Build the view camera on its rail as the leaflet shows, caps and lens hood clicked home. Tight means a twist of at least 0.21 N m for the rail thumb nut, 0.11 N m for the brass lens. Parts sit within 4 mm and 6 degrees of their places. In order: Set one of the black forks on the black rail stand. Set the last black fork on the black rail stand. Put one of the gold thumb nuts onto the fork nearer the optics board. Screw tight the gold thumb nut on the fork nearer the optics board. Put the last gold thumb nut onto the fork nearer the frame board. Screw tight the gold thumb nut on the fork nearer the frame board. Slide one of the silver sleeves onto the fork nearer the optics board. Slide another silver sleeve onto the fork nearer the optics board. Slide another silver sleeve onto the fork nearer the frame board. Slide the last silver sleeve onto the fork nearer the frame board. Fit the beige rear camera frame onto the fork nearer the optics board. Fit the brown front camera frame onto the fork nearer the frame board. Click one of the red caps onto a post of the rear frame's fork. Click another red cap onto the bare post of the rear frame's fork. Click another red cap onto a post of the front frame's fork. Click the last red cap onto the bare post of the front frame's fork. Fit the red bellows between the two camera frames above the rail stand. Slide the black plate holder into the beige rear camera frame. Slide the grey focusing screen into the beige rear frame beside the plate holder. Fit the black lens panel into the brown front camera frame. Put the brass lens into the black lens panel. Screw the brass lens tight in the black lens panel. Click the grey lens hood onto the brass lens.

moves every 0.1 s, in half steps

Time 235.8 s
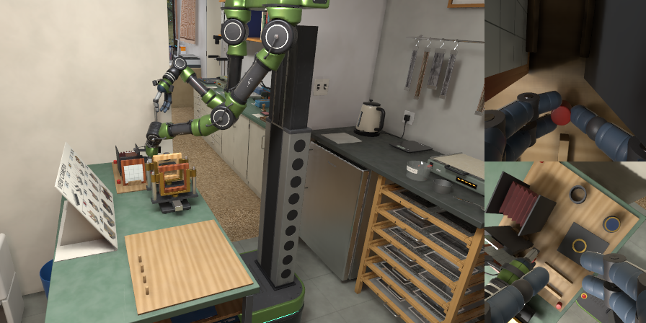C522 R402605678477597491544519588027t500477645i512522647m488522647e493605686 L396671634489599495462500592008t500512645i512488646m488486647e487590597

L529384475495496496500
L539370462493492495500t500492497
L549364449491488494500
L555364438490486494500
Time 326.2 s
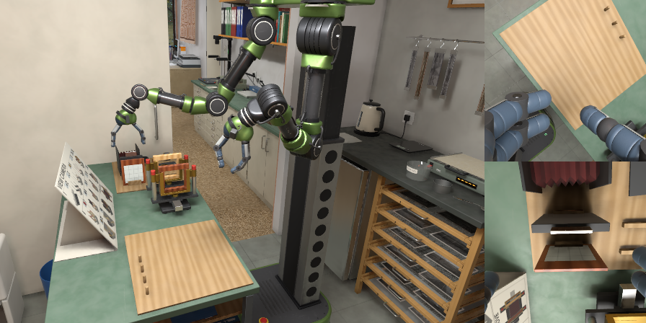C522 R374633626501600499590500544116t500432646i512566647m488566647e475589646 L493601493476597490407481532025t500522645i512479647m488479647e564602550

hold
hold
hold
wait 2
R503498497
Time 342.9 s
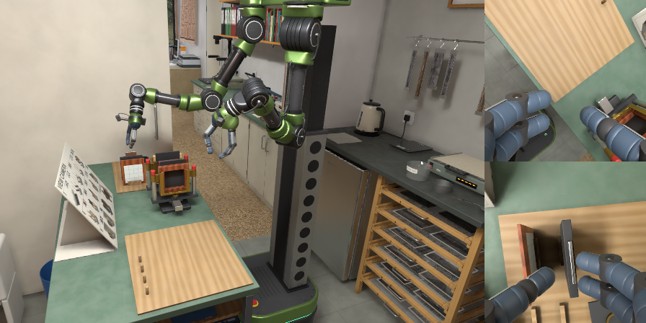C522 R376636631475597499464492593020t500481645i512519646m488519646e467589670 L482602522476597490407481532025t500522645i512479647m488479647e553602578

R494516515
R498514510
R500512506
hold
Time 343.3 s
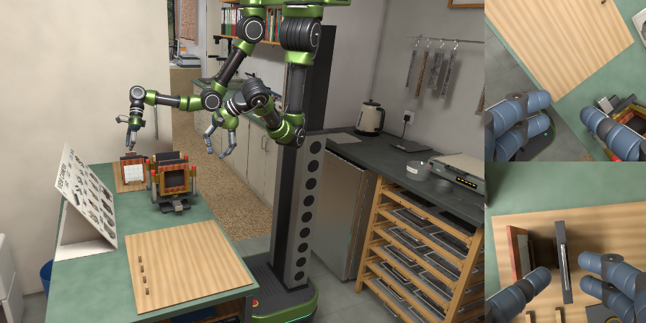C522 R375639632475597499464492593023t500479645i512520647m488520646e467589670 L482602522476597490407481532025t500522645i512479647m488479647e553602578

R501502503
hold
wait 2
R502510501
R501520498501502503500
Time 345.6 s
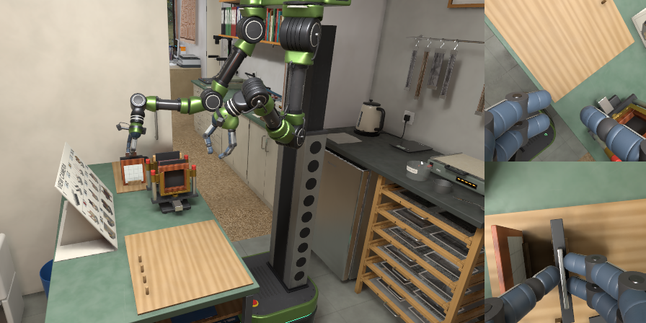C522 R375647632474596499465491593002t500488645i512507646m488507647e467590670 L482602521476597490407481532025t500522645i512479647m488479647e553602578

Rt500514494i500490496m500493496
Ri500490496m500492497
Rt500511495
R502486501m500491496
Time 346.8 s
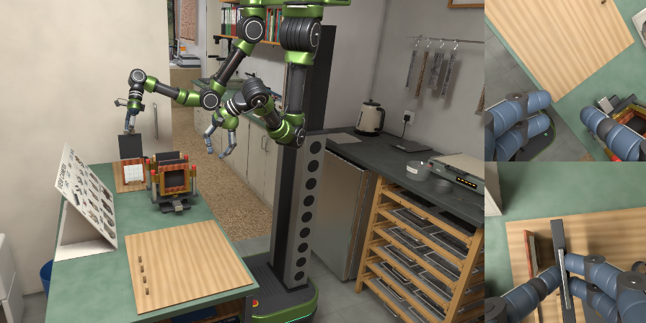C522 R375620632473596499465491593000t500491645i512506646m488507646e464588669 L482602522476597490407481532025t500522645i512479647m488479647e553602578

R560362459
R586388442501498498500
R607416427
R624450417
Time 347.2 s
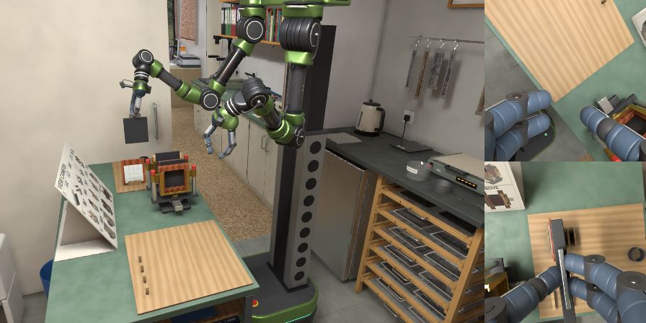C522 R388596623473596499464491593000t500491645i512506646m488507646e465587665 L482602522477597490407481532025t500522645i512479647m488479647e553602578

R633474411i500489495m500492496
R634496410
R630510413498500499500
R618526421
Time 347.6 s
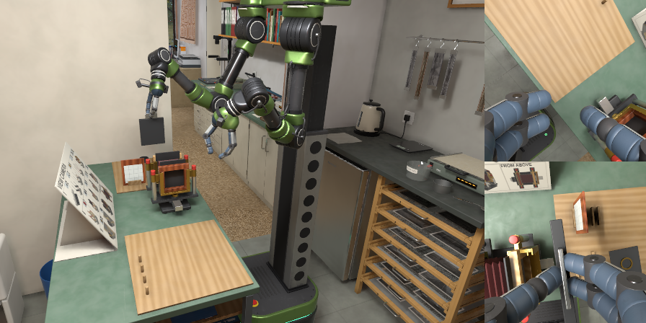C522 R410594608474596500464491593000t500491645i512506646m488507646e476592660 L482602521476597490407481532025t500522645i512479647m488479647e553602578

R600536435
R567540456
R539538477
R516524492
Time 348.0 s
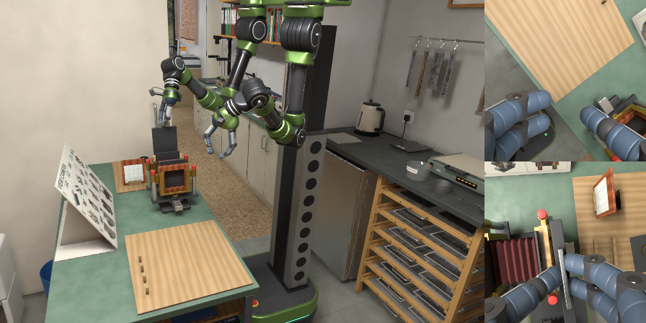C522 R423600598474596499464491593000t500491645i512506646m488507646e486595660 L483602521476597490407481532025t500522645i512479647m488479647e553602578

R507512499
hold
hold
hold
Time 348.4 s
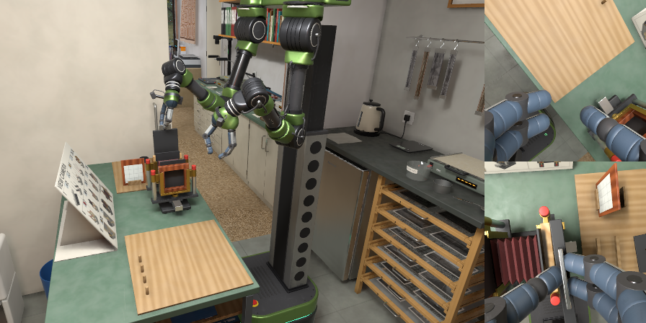C522 R424602598474597499464491593000t500491645i512506646m488507646e487596661 L482602521476597490407481532025t500522645i512479647m488479647e553602578

R504498502499502502500
R504500500499506502500
R506500496
R507504492
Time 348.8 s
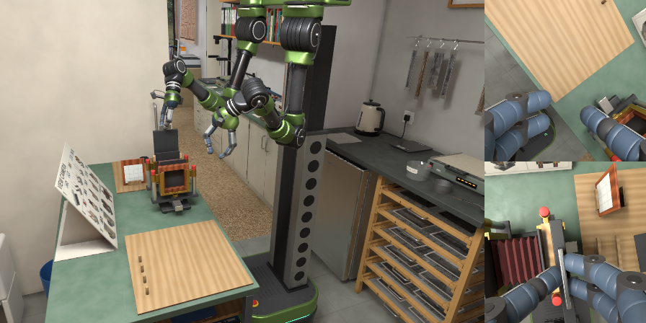C522 R424602597473596499466491594000t500491645i512506646m488507646e487596661 L482602521476597490407481532025t500522645i512479647m488479647e553602578

R505508493
R503514497
R502516501
R503514503
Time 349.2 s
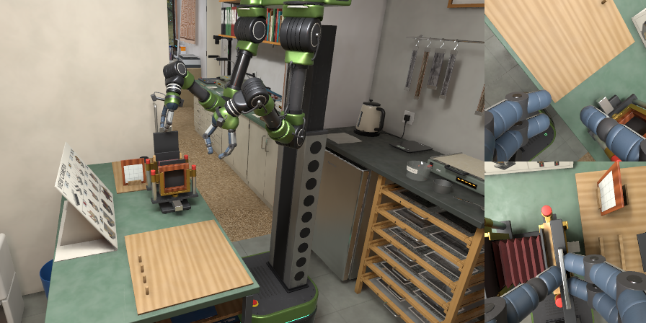C522 R424605596473596499467491594000t500491645i512506646m488507646e488596661 L482602521476597490407481532025t500522645i512479647m488479647e553602578

R503508503499500502500
hold
hold
hold
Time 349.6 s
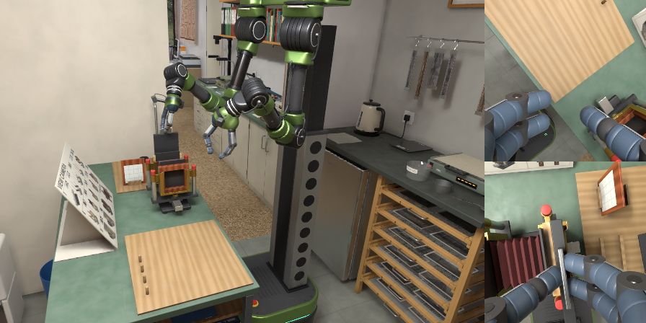C522 R425606596473596499467491594000t500491645i512506646m488507646e489597662 L482602521476597490407481532025t500522645i512479647m488479647e553602578

R501512503
R501528503
R500548504
R500560504
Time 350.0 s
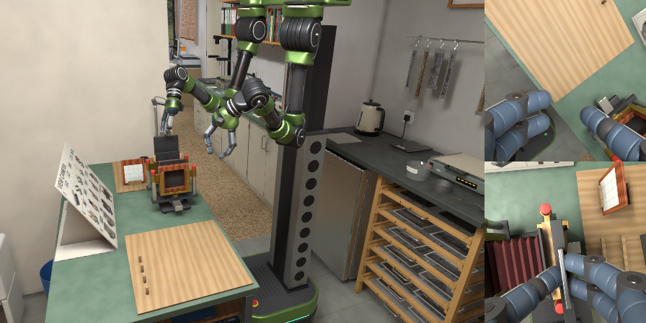C522 R424610596473596499467491594000t500491645i512506646m488507646e491597663 L482602521476597490407481532025t500522645i512479647m488479647e553602578

R500568504498500499500
R500568504
R500560504
R500548504
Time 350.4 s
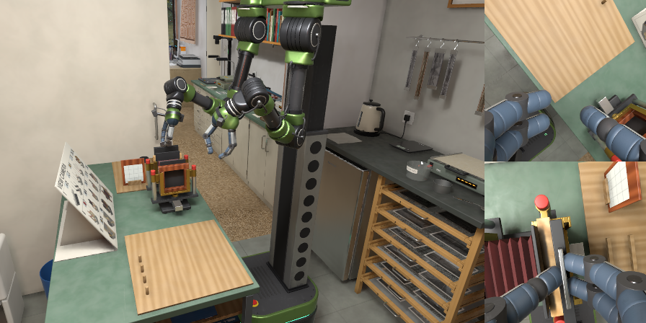C522 R424622597473596499467492594000t500491645i512506646m488507646e494599666 L482602521476597490407481532025t500522645i512479647m488479647e553602578

R501536503
R501526503
R502514501
hold
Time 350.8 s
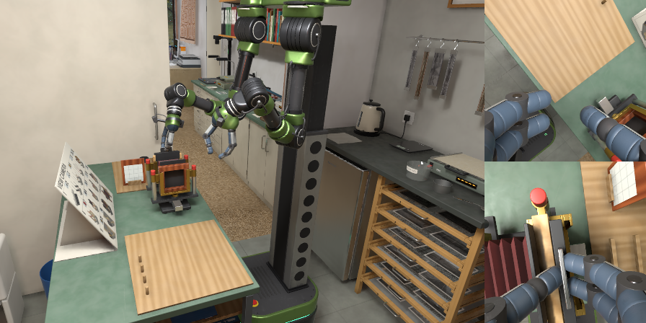C522 R424627597473596499467492594000t500491645i512506646m488507646e496599668 L482602521476597490407481532025t500522645i512479647m488479647e553602578

Ri500488494m500493497
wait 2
R501502503t500505498i500494498m500496499
Rt500501500i500500501m500499500
Rt500498500i500502500m500502500
Rt500497500i500503500m500503500
Rt500496499i500504499m500504499
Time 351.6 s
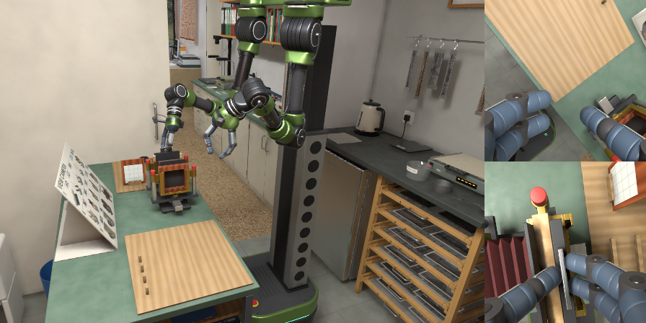C522 R424627597473596499467492594004t500488645i512508647m488509646e496599668 L482602521476597490407481532025t500522645i512479647m488479647e553602578

Rt500497500m500503500
Rt500499500i500505500m500503500
Rt500499501
R506492502m500502501
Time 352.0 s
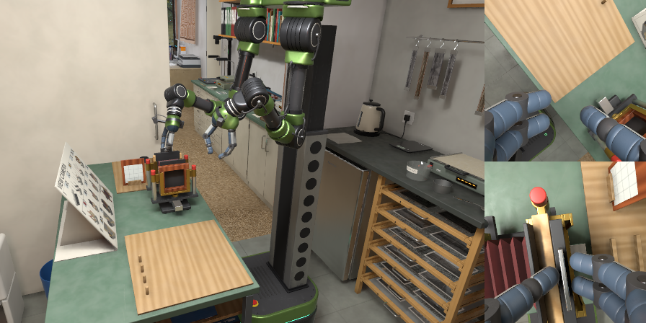C522 R424628597473596499467492594009t500486645i512513646m488512646e496599668 L482602521476597490407481532025t500522645i512479647m488479647e553602578

R507480503
R509466506
R506454511501504498500
R492450529499510497500
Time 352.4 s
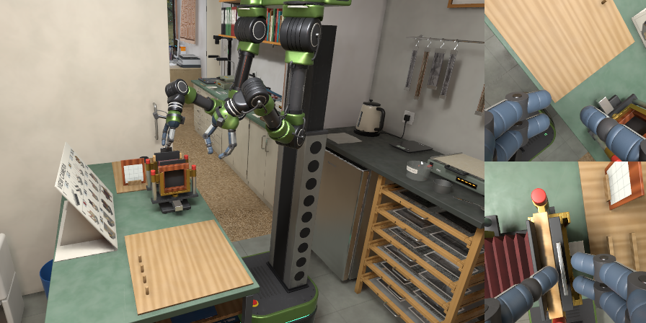C522 R425622598473596499468492594011t500485645i512514647m488514647e495599667 L482602521476597490407481532025t500522645i512479647m488479647e553602578

R469456554498518495500
R445466581497528492500t500492500i500508500m500508500
R426478602497540490500t500483500i500517500m500517500
R413486614496550490500t500476500i500524500m500524500
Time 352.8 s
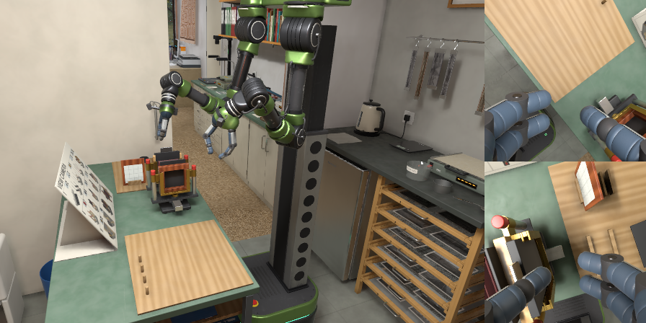C522 R415617611478598501485495599031t500475646i512523647m488523647e492599669 L482602521476597490407481532025t500522645i512479647m488479647e553602578

R408494620494558489500t500473500i500528500m500528500
R406496621492560488500t500472500i500529500m500529500
R406498621491558490500t500472500i500529500m500529500
R412498616492552493500t500476500i500522500m500523500
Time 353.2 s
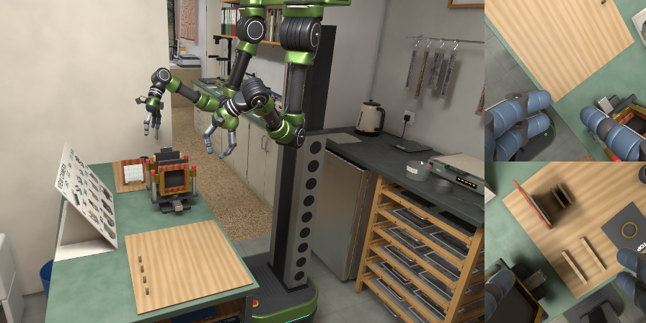C522 R399616632486599502519500598098t500442646i512557647m488557648e486597672 L482602521476597490407481532025t500522645i512479647m488479647e553602578

R421498604493542495500t500484499i500516499m500516499
R438498583497530497500
R456498560498518499500
R474498537
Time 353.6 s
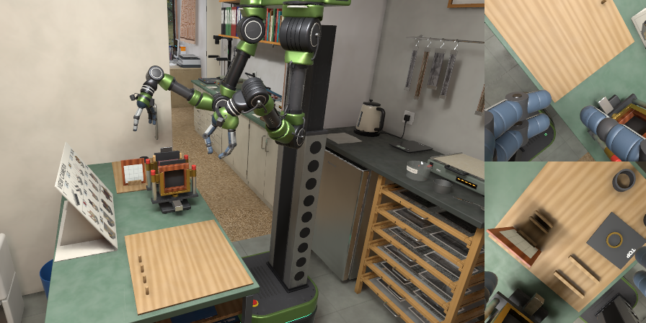C522 R389616645489599502535502594120t500431645i512568647m488568647e479596675 L482602522476597490407481532025t500522645i512479647m488479647e553602578

R489498517500504500500
hold
R501498503
hold
hold
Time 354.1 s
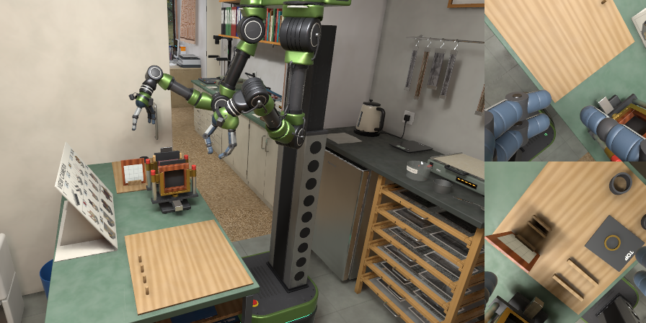C522 R387616646489599502536502593120t500430645i512568647m488568647e478595676 L482602521476597490407481532025t500522645i512479647m488479647e553602578

B500502500
B500509500
B500520500
B500530500
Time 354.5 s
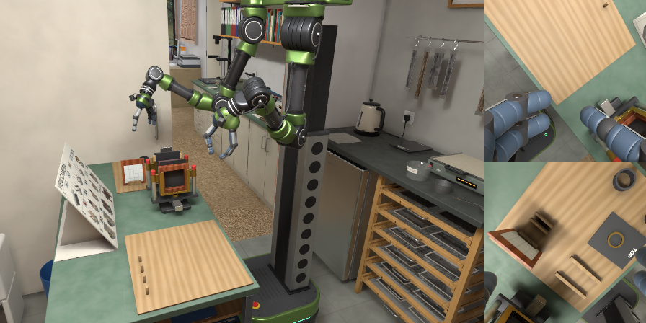C522 R389617643489599502536502593121t500430645i512568647m488568647e480595672 L484601518477597489407481532025t500522645i512479647m488479647e554602575

B500539500
B500547500
B500554500
B500558500
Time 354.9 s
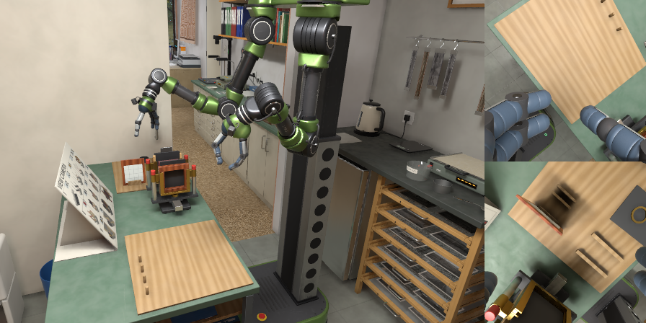C522 R398616621489599502536502593121t500430645i512568647m488568647e487595654 L493602496476597490407481532025t500522645i512479647m488479647e562602556

B501561500
B501562500
B500561499
B500559499
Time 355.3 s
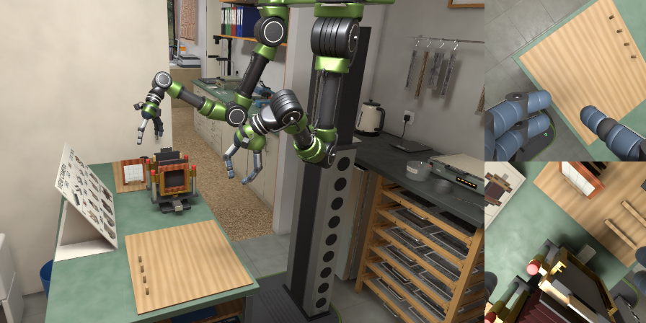C522 R406616600489599502536502593121t500430645i512568647m488568647e497595629 L501602475476597490407481532025t500522645i512479647m488479647e572602531

B500556500
B500551500
B500544500
B500535500
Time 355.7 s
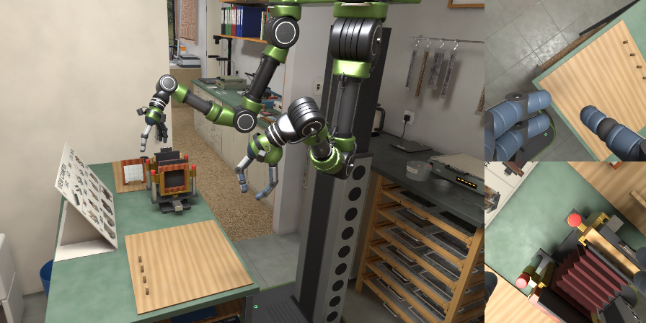C522 R415616578489599503536502593121t500430645i512568647m488568647e506595608 L510602453476597490407480532025t500522645i512479647m488479647e580602511

B500526500
B500516500
hold
hold
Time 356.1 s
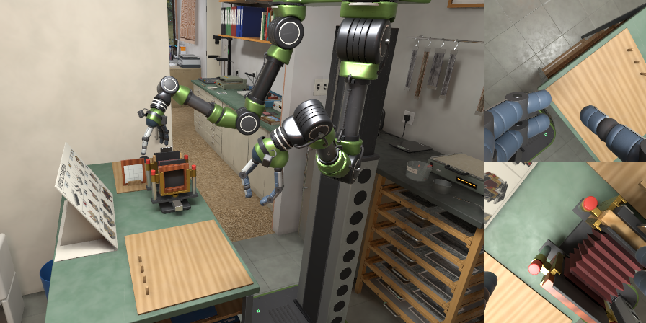C522 R418616571489599502536502593121t500430645i512568647m488568647e509595601 L513602446476597490407481532025t500522645i512479647m488479647e583602503

hold
hold
hold
hold
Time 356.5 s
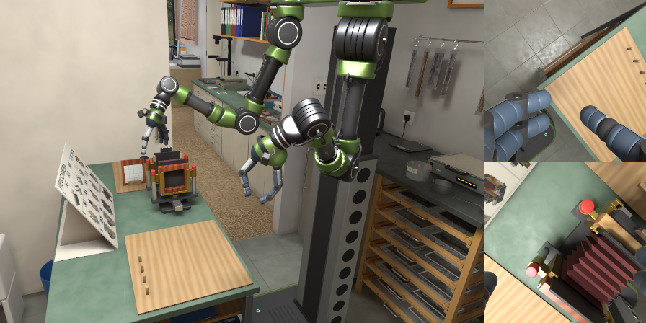C522 R417616573489599502536502593121t500430645i512568647m488568647e509595601 L512601447477597490407481532025t500522645i512479647m488479647e583602504

R495502507500502500500
R485508522500506500500
R463518548499512497500
R443528572498522495500
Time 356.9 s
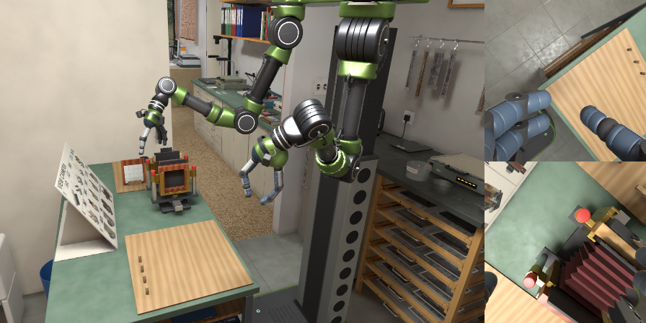C522 R414618576490599502540502591121t500430645i512568647m488568647e507595602 L512602447476597490407481532025t500522645i512479647m488479647e583602503

R425538595496534494500
R413542609495546491500
R408546616495554491500
R406548620493558491500
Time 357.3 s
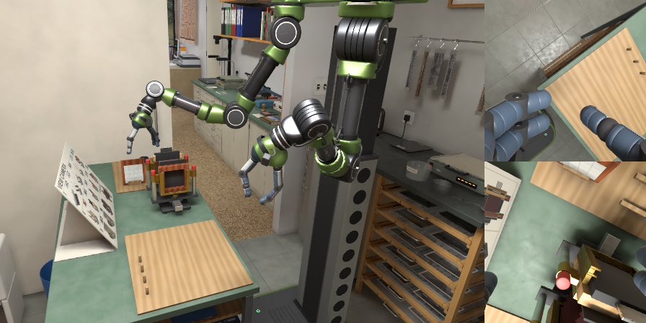C522 R399626594496600501563501578121t500430645i512568647m488568647e498591606 L512602447476597490407481532025t500522645i512479647m488479647e583602504

R406550621493558491500
R408554620492554493500
R417556609493546495500
R431558591495538496500
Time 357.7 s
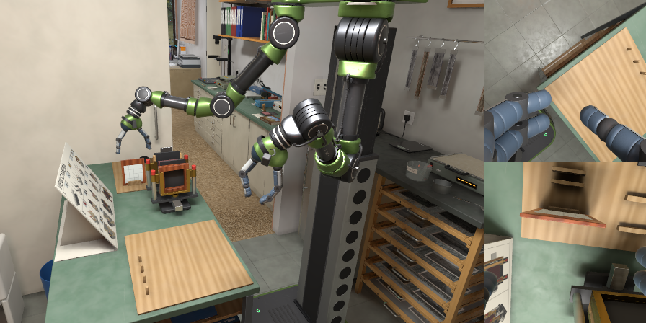C522 R383635614502600496583500555121t500430645i512568647m488568647e485582614 L512601447476597490407481532025t500522645i512479647m488479647e583602504

R453550563496526498500
R474540537497516501500
R490524515
R498510504
